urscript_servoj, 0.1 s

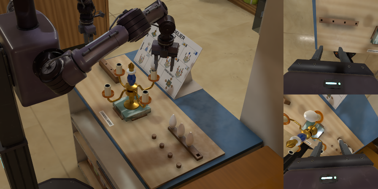R joints 121 12 -130 75 -65 38 103, 580 -105 1088, 0 1 -100, 74 -67 -1, 58. L joints 130 69 -137 112 -76 9 -51, 420 363 1010, 0 0 -100, 1 -100 0, 52. Torso joints 793. Base. Camera -199 -1228 2022, 40 67 -62, 86 -50 1
servoj([2.1168, 0.2019, -2.2660, 1.3045, -1.1431, 0.6662, 1.7979]) # right
rq_move(121) # right
servoj([2.2648, 1.2029, -2.3995, 1.9492, -1.3280, 0.1528, -0.8970]) # left
rq_move(135) # left
set_torso([0.793])
set_base([0.000, 0.000, 0.0000])

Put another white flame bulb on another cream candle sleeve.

servoj([2.0765, 0.2914, -2.2556, 1.3666, -1.1412, 0.5772, 1.3182]) # right
set_base([0.000, 0.000, 0.0002])
